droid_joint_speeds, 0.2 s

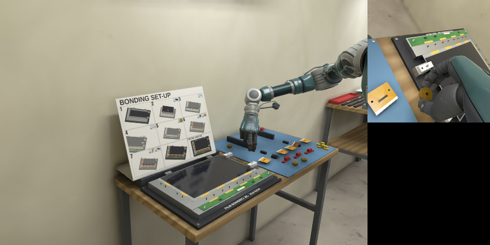R joints -32 67 16 98 106 -67 -83, 336 -393 77, -1 0 -100, 31 95 0, 18, tips 15 30 124, 24 63 125, 7 63 125, -10 43 56, -22 41 51. Torso joints 783. Base. Camera 693 796 565, -5 -95 -30, -100 5 1

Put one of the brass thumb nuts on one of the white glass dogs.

[0.77, 0.06, -0.62, -0.31, -0.09, 0.32, 0.60, 0.96, 0.000, 0.000, 0.000, 0.000, 0.000, 0.000, 0.000, 0.000, 0.000, 0.000, 0.000, 0.000, 0.000, 0.000, 0.000, 0.000, 0.000, 0.000, 0.00]
